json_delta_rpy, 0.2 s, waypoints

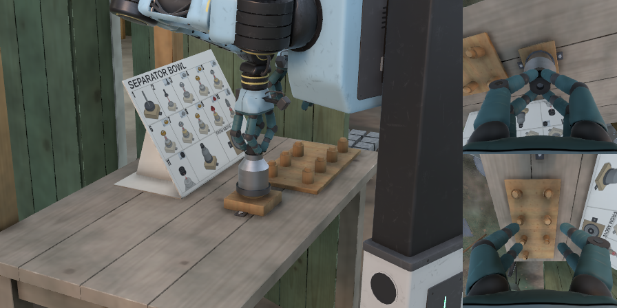R 431 -177 180, 0 0 -100, 91 41 0, 60, tips 19 -38 131, 19 38 131, -19 38 131, -19 -38 131. L 341 22 130, 0 0 -100, -18 98 0, 3, tips 19 9 129, 19 -10 129, -19 -11 130, -19 11 130. Base. Camera -805 993 640, 74 -59 -33, -62 -78 0

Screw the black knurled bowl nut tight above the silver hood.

{"right": {"position": {"x": 0.1, "y": -0.3, "z": -0.1}, "rotation": {"roll": 0.0, "pitch": 0.2, "yaw": 0.3}, "grip": 0.55, "thumb": {"thumb_x": 0.0, "thumb_y": -0.4, "thumb_z": -0.1}, "index": {"index_x": 0.0, "index_y": 0.4, "index_z": 0.0}, "middle": {"middle_x": 0.0, "middle_y": -0.1, "middle_z": 0.0}, "ring": {"ring_x": 0.0, "ring_y": -0.7, "ring_z": 0.0}}, "left": {"position": {"x": 0.4, "y": -0.1, "z": 0.7}, "rotation": {"roll": 0.0, "pitch": 0.1, "yaw": 2.5}, "grip": 0.00, "thumb": {"thumb_x": -1.0, "thumb_y": -5.0, "thumb_z": -2.0}, "index": {"index_x": 0.0, "index_y": 10.4, "index_z": -4.5}, "middle": {"middle_x": 0.0, "middle_y": 11.5, "middle_z": -5.5}, "ring": {"ring_x": 0.0, "ring_y": -11.6, "ring_z": -5.5}}, "base": {"forward": -0.3, "left": -0.5, "turn_left": 0.0}}
